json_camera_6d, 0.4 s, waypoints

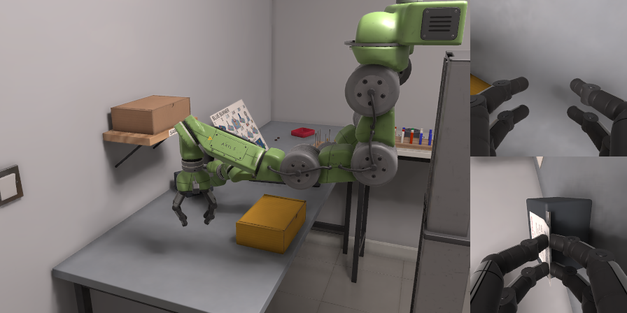R -118 76 1623, -51 14 85, 23 97 -3, 0, tips 18 -5 146, 18 6 146, -18 5 146, -18 -5 146. L -113 175 1212, 2 95 31, -99 7 -14, 46, tips 18 31 147, 18 -30 146, -18 -31 146, -18 31 147. Base. Camera 1525, -2 -95 -31
{"right": {"position": [-0.118, 0.076, 1.623], "rotation": [0.830, -0.179, 0.529, 0.228, 0.973, -0.028], "gripper": 0.000, "thumb": [0.018, -0.005, 0.146], "index": [0.018, 0.006, 0.146], "middle": [-0.018, 0.005, 0.146], "ring": [-0.018, -0.005, 0.146]}, "left": {"position": [-0.113, 0.175, 1.212], "rotation": [0.150, 0.307, -0.940, -0.989, 0.065, -0.136], "gripper": 0.046, "thumb": [0.018, 0.031, 0.147], "index": [0.018, -0.030, 0.146], "middle": [-0.018, -0.031, 0.146], "ring": [-0.018, 0.031, 0.147]}, "base": [0.000, 0.000, 0.000]}

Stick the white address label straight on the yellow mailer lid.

{"right": {"position": [-0.101, 0.023, 1.576], "rotation": [0.833, -0.177, 0.525, 0.243, 0.968, -0.058], "gripper": 0.000, "thumb": [0.018, 0.009, 0.137], "index": [0.018, -0.016, 0.133], "middle": [-0.018, -0.019, 0.133], "ring": [-0.018, 0.018, 0.133]}, "left": {"position": [-0.112, 0.175, 1.211], "rotation": [0.150, 0.307, -0.940, -0.989, 0.065, -0.136], "gripper": 0.046, "thumb": [0.018, 0.031, 0.147], "index": [0.018, -0.030, 0.146], "middle": [-0.018, -0.031, 0.146], "ring": [-0.018, 0.030, 0.147]}, "base": [0.000, 0.000, 0.000]}
